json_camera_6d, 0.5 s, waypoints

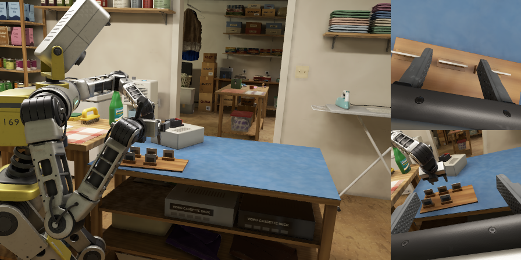R -149 -23 1107, 19 -14 97, 98 8 -18, 110. L -201 47 1545, 5 67 74, 99 8 -14, 65. Base. Camera 1280, 5 -97 -22
{"right": {"position": [-0.149, -0.023, 1.107], "rotation": [0.053, -0.987, -0.155, 0.981, 0.080, -0.178], "gripper": 0.110}, "left": {"position": [-0.201, 0.047, 1.545], "rotation": [0.155, -0.733, 0.662, 0.987, 0.082, -0.140], "gripper": 0.065}, "base": [0.000, 0.000, 0.000]}

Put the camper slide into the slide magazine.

{"right": {"position": [-0.149, -0.023, 1.107], "rotation": [0.052, -0.987, -0.155, 0.981, 0.080, -0.178], "gripper": 0.110}, "left": {"position": [-0.202, 0.086, 1.551], "rotation": [0.155, -0.731, 0.665, 0.987, 0.082, -0.140], "gripper": 0.065}, "base": [0.000, 0.000, 0.000]}
